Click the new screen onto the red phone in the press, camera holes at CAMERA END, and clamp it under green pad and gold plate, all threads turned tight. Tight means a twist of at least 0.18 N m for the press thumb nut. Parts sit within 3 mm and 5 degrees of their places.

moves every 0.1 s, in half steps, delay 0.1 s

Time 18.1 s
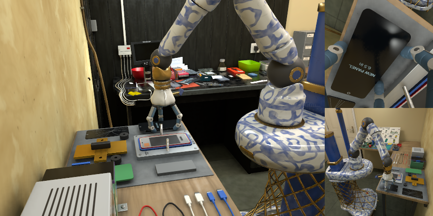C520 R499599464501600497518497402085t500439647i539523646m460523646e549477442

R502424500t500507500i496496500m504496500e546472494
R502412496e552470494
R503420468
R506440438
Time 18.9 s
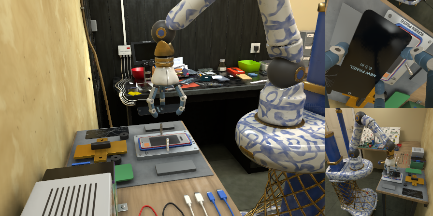C520 R501576443500600497518497402083t500442647i538524647m461524647e567468438

R511536424498502500500
R506562450
R503564476
R500552494
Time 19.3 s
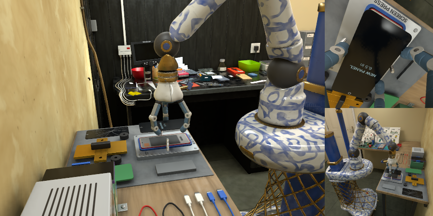C520 R503585429501600497517497402083t500442647i538524647m461524647e565469432

R502530500
hold
hold
hold
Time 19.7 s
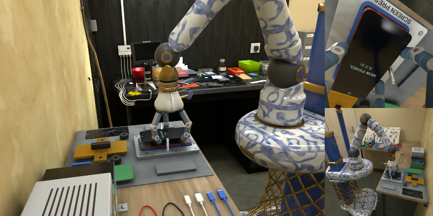C520 R503590428501600497517496402083t500442647i538524647m461524647e561472430

R498510502i498497499m502497499
R500518502i499497499
R500512502
Ri499497500m501498500
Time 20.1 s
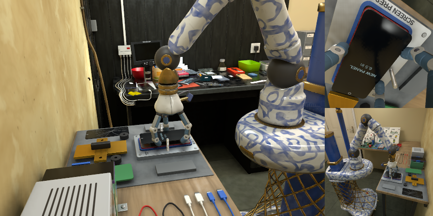C520 R503593429501600497517496402083t500442647i538524646m461524646e560472430

R500500500t500505500
hold
Rt500504500i499498500m501498500
Rt500501500i500499500m500499500
Rt500499500i501500500m499500500
Rt500499500i501501500
Rt500498500i502501500m498501500
Rt500498500i503501500m497501500
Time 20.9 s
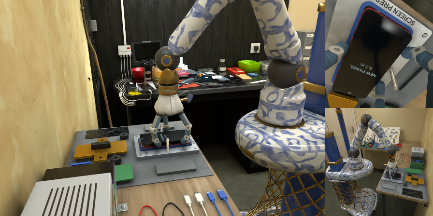C520 R503593429500600496517496402086t500440646i539525647m460526647e560473430

Rt500494500i507503500m493503500
Ri512505500m489505500
Rt500498500m490504500
Rt500502500
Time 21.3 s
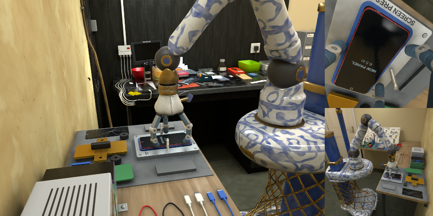C520 R503593429500600496517496402101t500435646i547528647m453529647e560473430

Rt500504500
hold
hold
Rt500501500
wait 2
R500494500502500500500
R500490502t500503500i498498500m502498500
